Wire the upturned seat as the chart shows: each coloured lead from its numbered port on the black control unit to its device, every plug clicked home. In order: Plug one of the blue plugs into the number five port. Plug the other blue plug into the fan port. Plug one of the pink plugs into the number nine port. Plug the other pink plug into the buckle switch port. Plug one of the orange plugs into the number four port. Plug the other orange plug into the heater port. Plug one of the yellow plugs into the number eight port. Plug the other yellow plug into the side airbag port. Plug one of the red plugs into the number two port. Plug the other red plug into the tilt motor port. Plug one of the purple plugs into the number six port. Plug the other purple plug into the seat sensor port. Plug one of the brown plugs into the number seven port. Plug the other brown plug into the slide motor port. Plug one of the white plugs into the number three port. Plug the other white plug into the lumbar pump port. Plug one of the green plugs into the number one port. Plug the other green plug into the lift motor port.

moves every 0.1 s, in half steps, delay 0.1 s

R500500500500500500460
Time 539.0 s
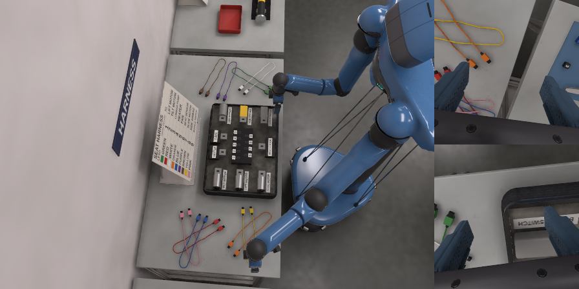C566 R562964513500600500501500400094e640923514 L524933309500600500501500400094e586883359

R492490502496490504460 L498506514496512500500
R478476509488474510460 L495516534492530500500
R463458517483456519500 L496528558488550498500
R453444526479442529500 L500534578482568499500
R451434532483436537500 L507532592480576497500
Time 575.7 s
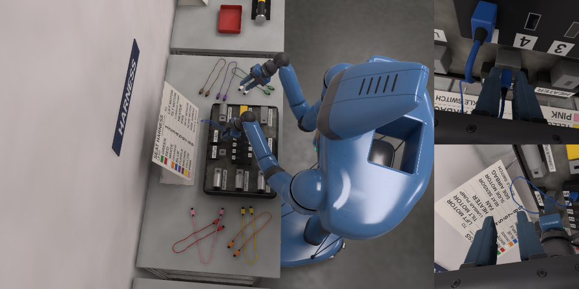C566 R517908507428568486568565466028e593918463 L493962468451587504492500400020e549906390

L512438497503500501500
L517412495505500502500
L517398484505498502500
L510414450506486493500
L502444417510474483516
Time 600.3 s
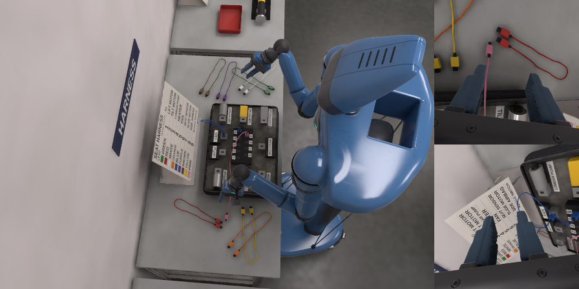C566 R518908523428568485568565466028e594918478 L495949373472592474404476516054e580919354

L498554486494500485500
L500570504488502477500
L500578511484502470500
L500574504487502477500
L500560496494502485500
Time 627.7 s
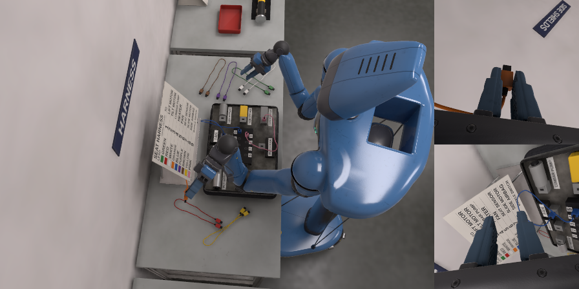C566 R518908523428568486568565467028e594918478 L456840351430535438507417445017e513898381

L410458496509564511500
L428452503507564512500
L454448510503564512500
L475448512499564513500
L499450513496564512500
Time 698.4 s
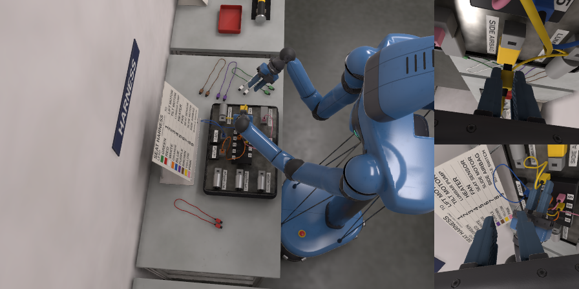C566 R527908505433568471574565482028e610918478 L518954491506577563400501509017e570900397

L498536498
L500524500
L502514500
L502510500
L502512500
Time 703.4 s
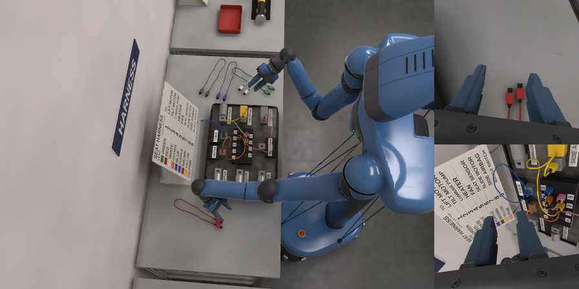C566 R527908505433568471574565482028e611918478 L494961363548582468444500417054e540886369

hold
B501500500
B505500500
B512501500
B519502500
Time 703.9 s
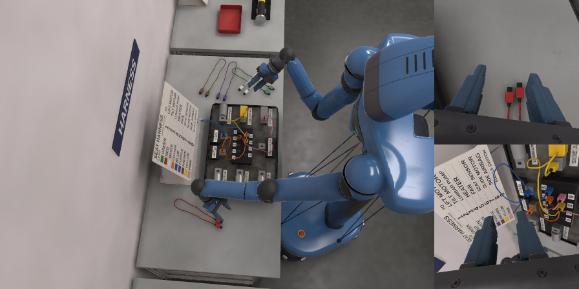C566 R526907505433568471574565482028e608918478 L493961364547582468444500417054e538886369

B524502500
B527502500
B528503500
B527503500
B523502500
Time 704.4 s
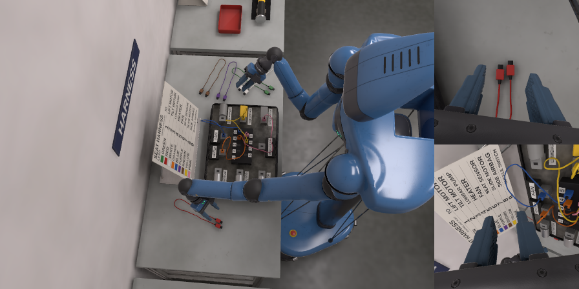C566 R509908506433569471574565482028e593918479 L477961364548582468444500417054e524886370

B518501500
B511501500
hold
hold
L506496499500500502483
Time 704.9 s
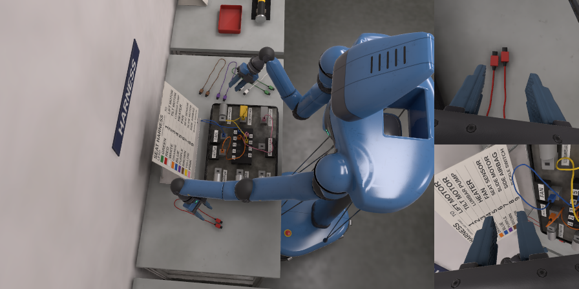C566 R504908506433569471574565482028e588918479 L472961364548582468444500417054e518886370

L504500499502500512500
L500504498504500522500
L499504496503500530500
L499502496504498536500
L512506490516496534500
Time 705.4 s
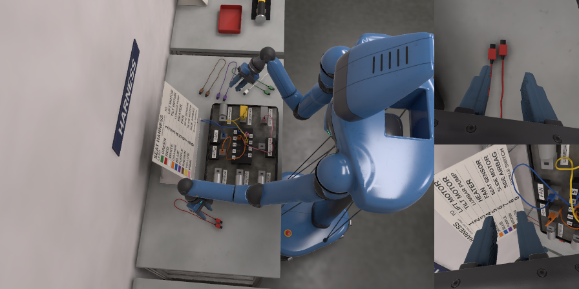C566 R505908506433568471574565482028e588918479 L472962364528591471445490417037e534902367

L528512477533494527500
L533516470544494529500
L529518470546494543500
L531522470549492546500
L539526467552488542500
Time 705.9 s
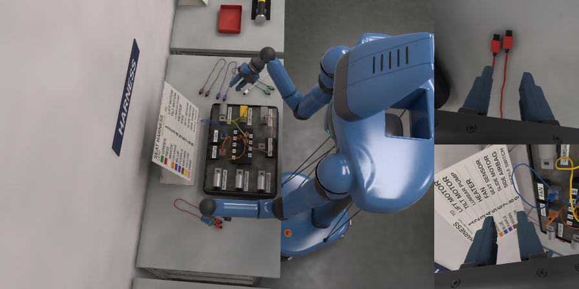C566 R505908506433568471574565482028e588918479 L480966357495599511451507413037e562916356

L535532469545488523500
L524540477532490498500
L512534488518492489500
hold
hold
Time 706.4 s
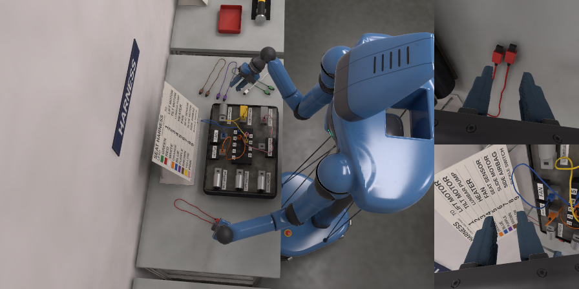C566 R505908506433568471574565482028e588918479 L486974351487593535458527413037e570918353

hold
hold
L502500500
L500506502500500500496
L497526507
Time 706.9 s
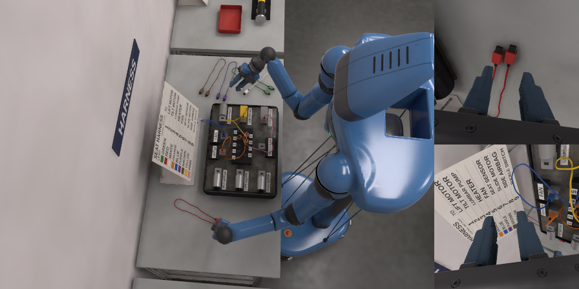C566 R505908506433568471574565482028e588918479 L486974352487593535458527413037e570918353

L494544513
L493550517
L495548517500498500500
L498540513
L499530506
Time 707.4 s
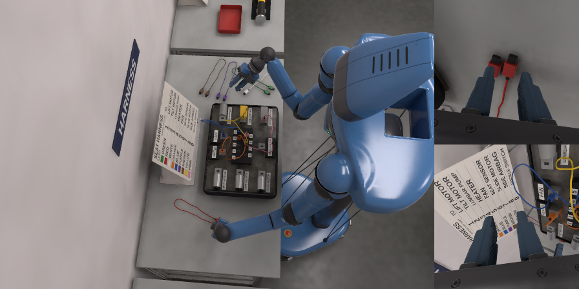C566 R505908506433568471574565482028e588918479 L484987356488593535459527413033e568918353

L498520502
L500512500500500500467
L502506500
L500502500
hold
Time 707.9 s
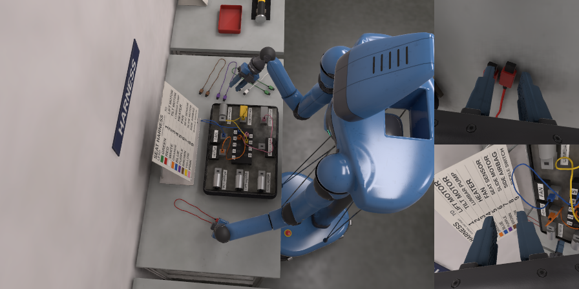C566 R505908506433568471574565482028e588918479 L484991356488593535459527413020e567917353

hold
hold
L500502500500504500500
L491492493496516503500
L481484485493530507500
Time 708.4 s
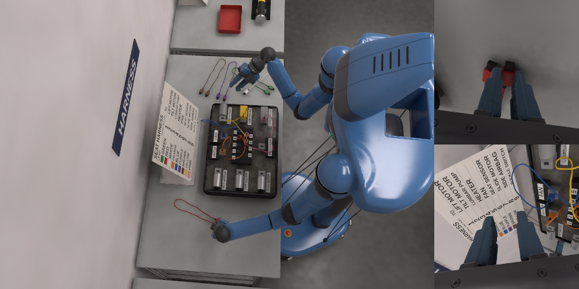C566 R505908506433568471574565482028e588918479 L483989355488593534454526415017e566917353

L472484477492546510500
L469492471490560512500
L469496471490564514500
L471498475490564512500
L471498475490566512500
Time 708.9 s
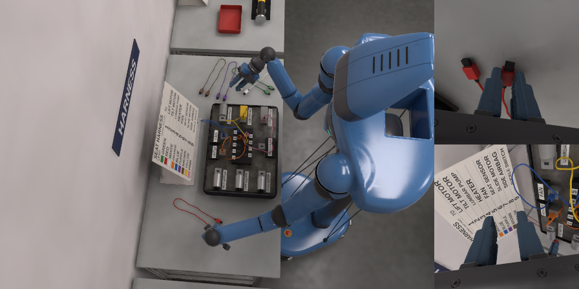C566 R505908506433568471574565482028e588918479 L475987348495595531414512450017e553913349

L469500475492566512500
L469502473494566511500
L469506473496562511500
L474514478497548509500
L481518485497532505510
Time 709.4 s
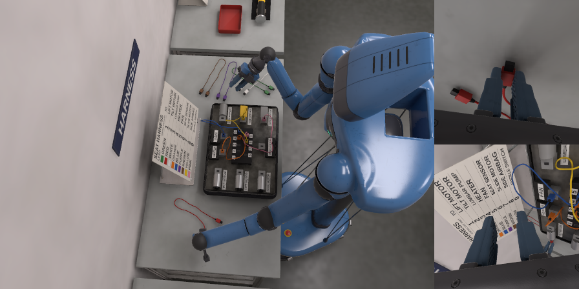C566 R505908506433568471574565482028e588918479 L467989341503596527400501505017e537903345

L490510492498516502500
L497504496494504503500
L502508498476500504500
L501510496456500506503
L500506498444500508500
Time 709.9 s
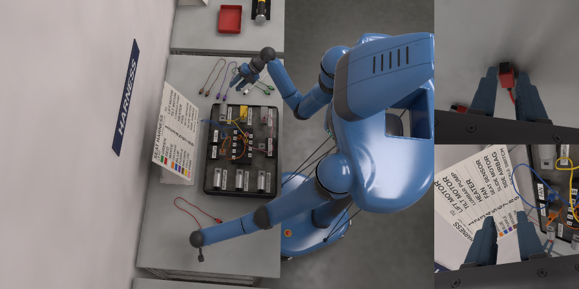C566 R505908506433568471574565482028e588918479 L466991340502600509401501513027e538905348

L500498498439498509492
L502496500437498509500
L502496500438500507500
L500498500438500507500
L498498500441500508500
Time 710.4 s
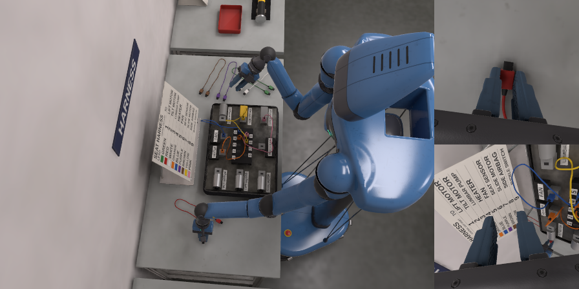C566 R505908506433568471574565482028e588918479 L466991339495588452401501512019e542907362

L498496500450500507500
L500496500464500504500
L500498502482500503500
L500498500494500501500
hold
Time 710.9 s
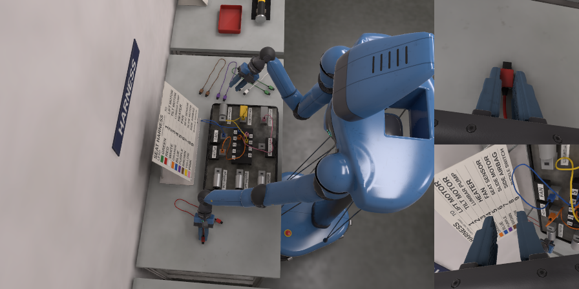C566 R505908506433568471574565482028e588918479 L466990340492571430401500512019e534901369

hold
L502500500
hold
L500502500
L500502500502500502491
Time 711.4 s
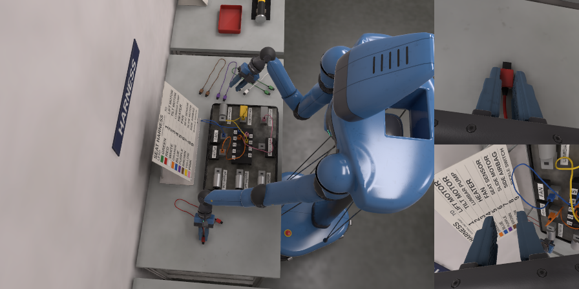C566 R505908506433568471574565482028e588918479 L466991340492571430401501512019e533901369

L500500500502500502491
L502500500500500500491
hold
hold
hold
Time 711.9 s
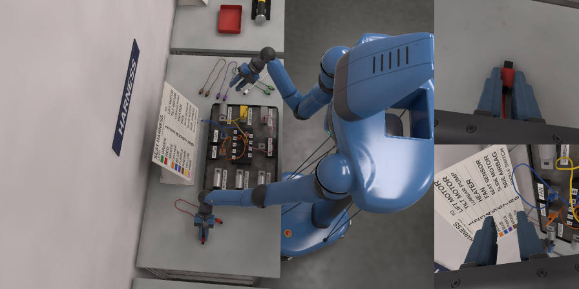C566 R505908506433568471574565482028e588918479 L466991340491571430401500512017e534902368

L500496500
L500478500
L503458504
L513446514507498503500
L523440524511496504500
L530438533513494506500
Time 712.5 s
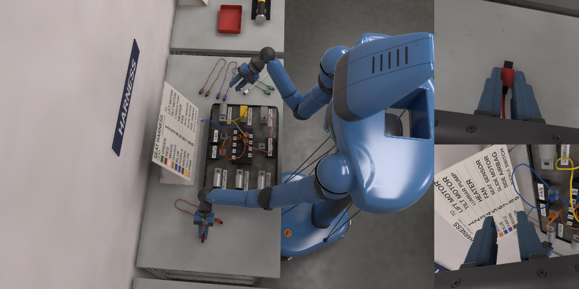C566 R505908506433568471574565482028e588918479 L467981342491574433401498511017e548910366

L541438548519492507500
L551438562526490510500
L559434573531490513500
L562432578537490516500
L565432580544492517500
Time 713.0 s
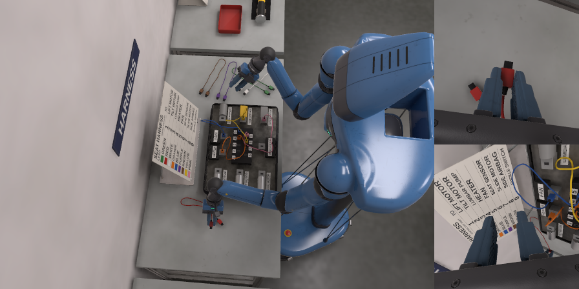C566 R505908506433568471574565482028e588918479 L480963358487586451401486502017e567917364

L565432580547496516500
L563432582551498513500
L562434589555502511500
L554442602558506506500
L544450614559510500500
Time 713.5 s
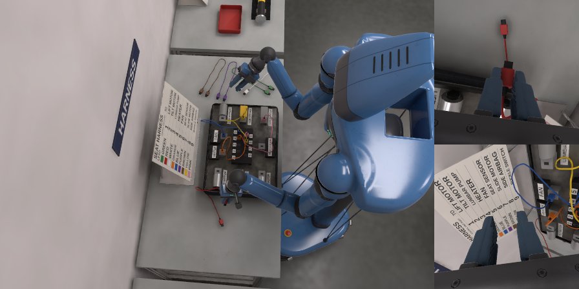C566 R505908506433568471574565482028e588918479 L498945381475597495404474491017e582920360

L534462624555512490500
L525472632552514485500
L522476634550516483500
L521478632546516484500
L521478630540516485500
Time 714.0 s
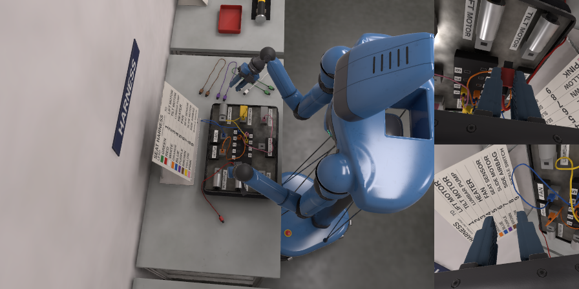C566 R505908506433568471574565482028e588918479 L506936416487589543401489493017e578919362

L520484628538518487500
L519518608534516488500
L515554585529514491500
L509568549519510495500
L503564516510504496500
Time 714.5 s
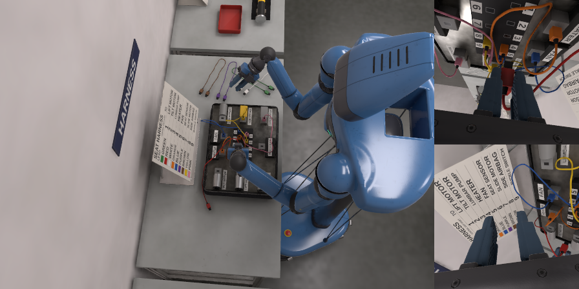C566 R505908506433568471574565482028e588918479 L510939443503574567400499506017e575919365

L500540502
L500514498502500500500
hold
hold
L500500502
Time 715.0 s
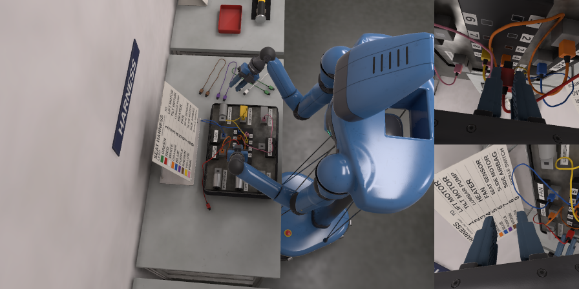C566 R505908506433568471574565482028e588918479 L511948445506571571400500508017e576919365

hold
hold
L498500500
hold
hold
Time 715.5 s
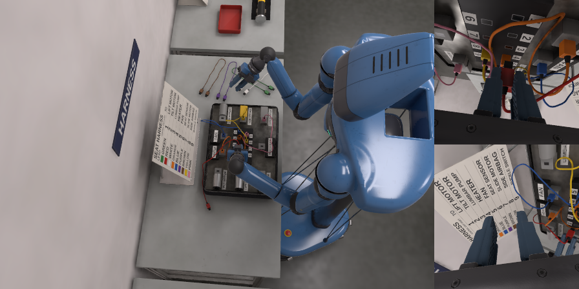C566 R505908506433568471574565482028e588918479 L510948446506571571400500508017e576919365

hold
hold
L502520500
L502540500500502498500
L502542500
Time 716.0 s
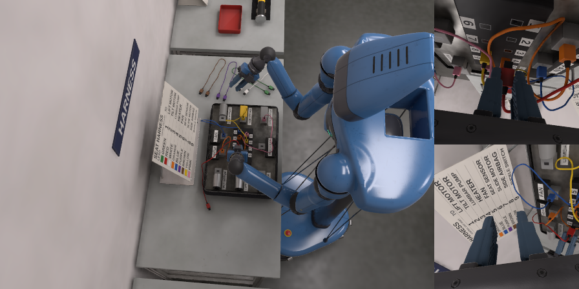C566 R505908506433568471574565482028e588918479 L511953446507571570400501508017e576919365

L500534498
L500526498
L500516500
hold
hold
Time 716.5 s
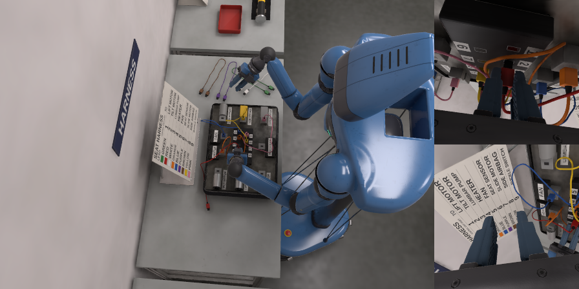C566 R505908506433568471574565482028e588918479 L511959446507571570400501509017e576919365

hold
hold
hold
L500500498
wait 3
L502504500
L502508500
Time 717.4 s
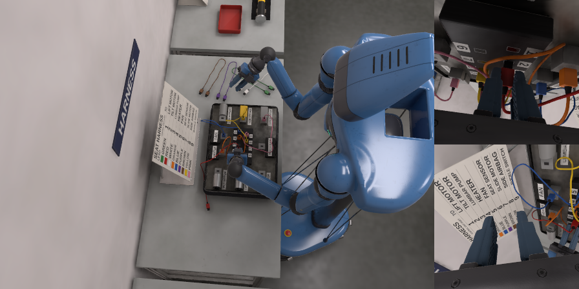C566 R505908506433568471574565482028e588918479 L511959445507571570400501509017e576919365

L500512500
L500518500
L502522500
L502528500498500500500
hold
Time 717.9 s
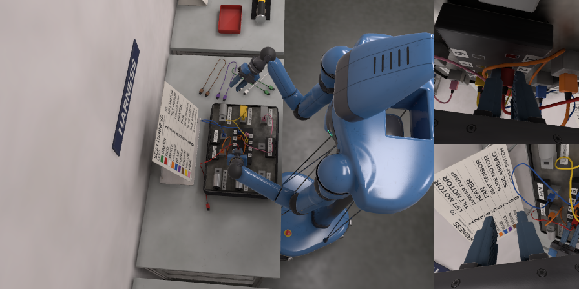C566 R505908506433568471574565482028e588918479 L511962445506569572400500508017e576919364

L502518500
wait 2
L502510500
L502502500496500499510
L502500500496500499507
hold
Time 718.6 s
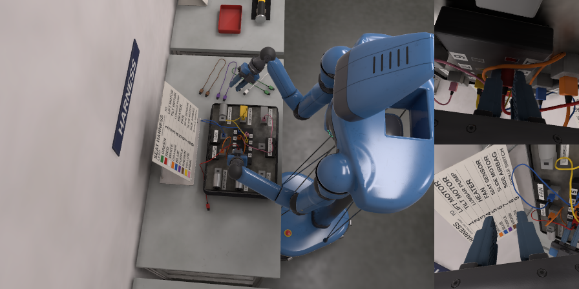C566 R505908506433568471574565482028e588918479 L510962445506570571400501508019e576919364

hold
L501494496
L499472480
L495446460
L494422442
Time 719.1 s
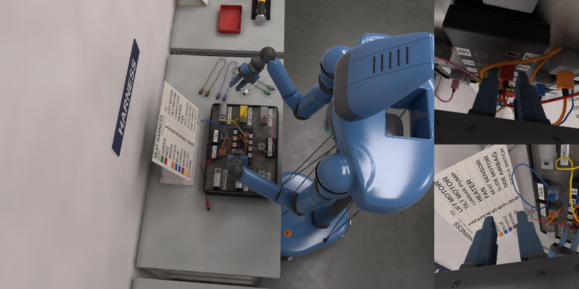C566 R505908506433568471574565482028e588918479 L510956441506571570400501508024e578919363

L492410430496500501512
L479418416486498502500
L463436407476496502500
L442472402466494504500
L424508402460490503500
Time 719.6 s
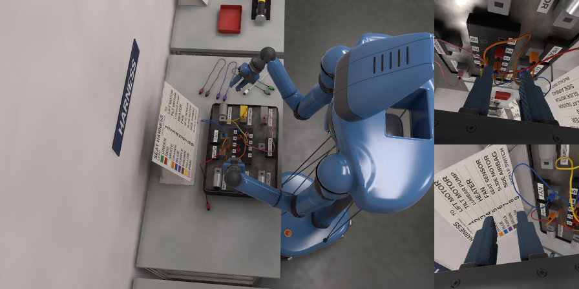C566 R505908506433568471574565482028e588918479 L502938417502582558400499505036e572918362

L416530401458488501500
L416538401455488500500
L421554408455486498500
L429570417455486498500
L441588429459486497500
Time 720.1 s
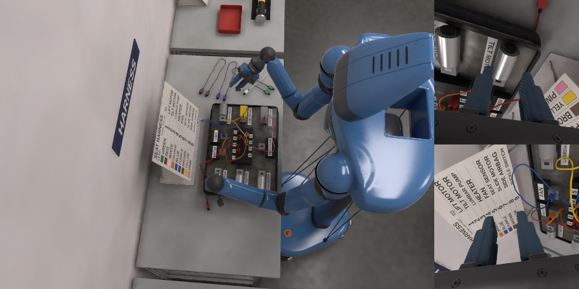C566 R505908506433568471574565482028e588918479 L480951392499598521400500493036e557914364

L454598445465486496500
L469594465473490499500
L482578479482494499500
L492546489
hold
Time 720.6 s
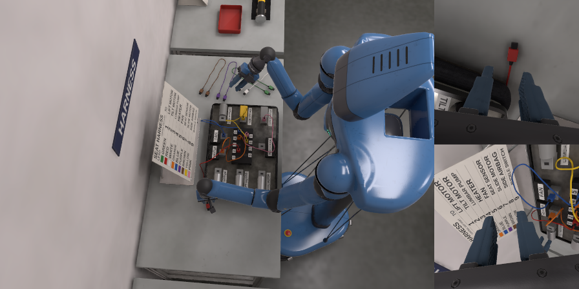C566 R505908506433568471574565482028e588918479 L473973383501600500401501485036e550911366

hold
hold
L498526498513498504496
L493554497527496505500
L493564495534494506500
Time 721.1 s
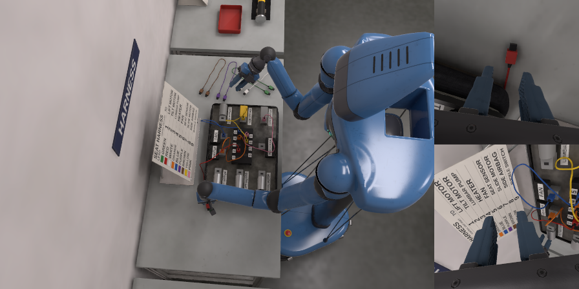C566 R505908506433568471574565482028e588918479 L472978383498599510401500484036e551912364

L493558493532494507500
L497546492519498505500
L497534494
L500522498
L500514500500500500468
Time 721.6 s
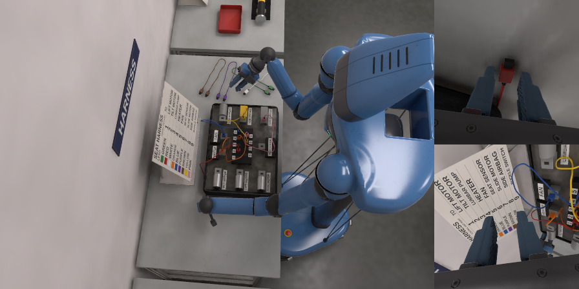C566 R505908506433568471574565482028e588918479 L471990381495597525402500482032e550912361

L500506500
hold
hold
L502500498500502500500
L510488486498514500500
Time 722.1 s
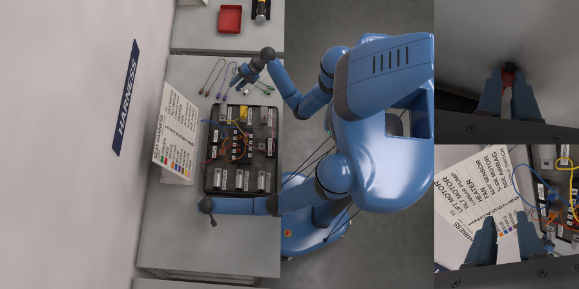C566 R505908506433568471574565482028e588918479 L471991381495597525402500482017e550912361

L517478471496532501500
L525482459496552501500
L530494452498566498500
L530500450500570498500
L528504452502568498500
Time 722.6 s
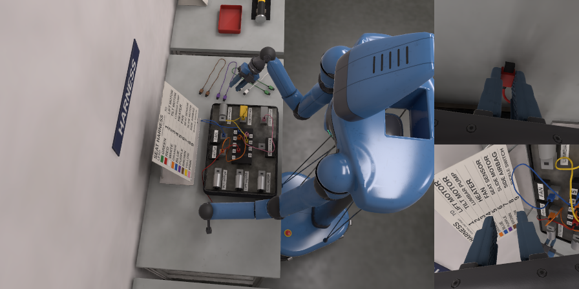C566 R505908506433568471574565482028e588918479 L477988370507597523405499532017e551912358

L525514459502556498500
L519522468502538498510
L511514482502520500500
L505504493496506503500
L504506497480500512500
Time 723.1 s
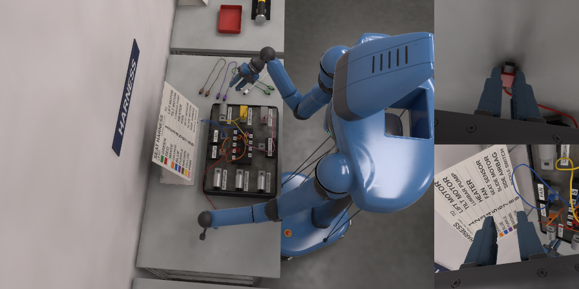C566 R505908506433568471574565482028e588918479 L481991364514597521419499559018e550911356

L504508499464500525500
L502502502453500535490
L503500504450500537490
L503498504453500535492
L502498502462500529500
